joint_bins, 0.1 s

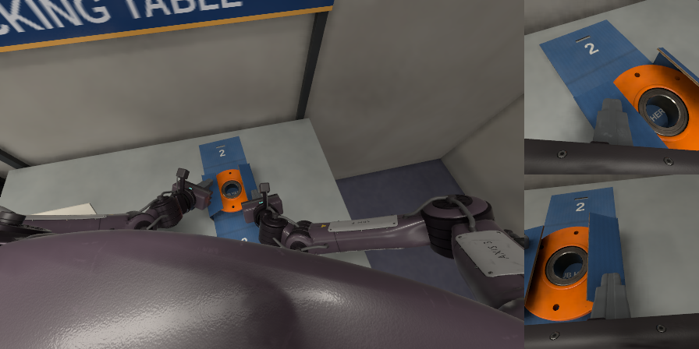R joints 49 16 -120 93 28 -54 -105, 401 96 78, 67 38 -64, 47 -88 -4, 0. L joints 8 67 -75 106 29 -22 -120, 413 258 71, 76 -17 -63, -20 -98 2, 0. Torso joints 898. Base. Head 12 62. Camera 115 14 773, 46 9 -88, 20 -98 0

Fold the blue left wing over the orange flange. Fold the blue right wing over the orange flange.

128 124 126 125 130 126 127 0 130 128 128 125 122 134 126 0 128 128 128 128 128 128
